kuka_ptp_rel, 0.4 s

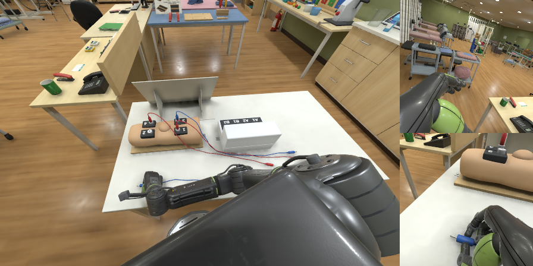R joints 22 8 -78 97 -20 -77 116, 371 108 -3, 20 47 -86, 92 -39 0, 1, tips 18 34 106, 19 56 108, 6 44 67, -10 40 60, -21 40 54. L joints 22 105 21 126 66 -82 123, 421 410 587, 82 -18 -54, -31 -94 -16, 96, tips 15 12 123, 21 -106 124, 4 -106 125, -13 -107 122, -28 -104 102. Torso joints 468. Base. Head -27 53. Camera 87 -31 649, 54 -27 -80, -45 -89 0

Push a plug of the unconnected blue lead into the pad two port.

R: PTP_REL {A1 0.16, A2 -0.03, A3 0.31, A4 1.08, A5 0.34, A6 -0.96, A7 -0.71}
R: GRIP(0.5)
R: SET_thumb({thumb_x 0.8, thumb_y 6.2, thumb_z -4.0})
R: SET_index({index_x 1.4, index_y -6.8, index_z -4.2})
R: SET_middle({middle_x 0.0, middle_y 1.0, middle_z -2.7})
R: SET_ring({ring_x 0.1, ring_y 1.2, ring_z -2.4})
R: SET_little({little_x -0.4, little_y 1.1, little_z -1.3})
